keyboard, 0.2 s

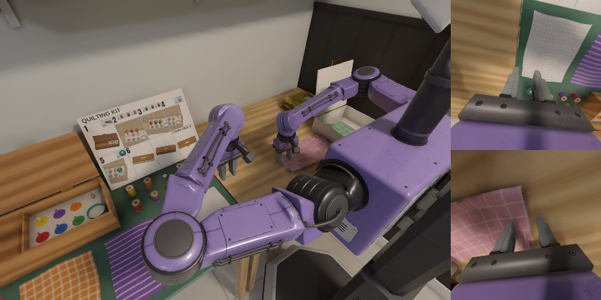R 247 700 712, 8 100 3, -92 8 -38, 44. L -4 538 484, 0 100 0, -84 0 -54, 29. Base. Camera 717, -1 67 74, 100 2 0

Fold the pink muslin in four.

R> f2
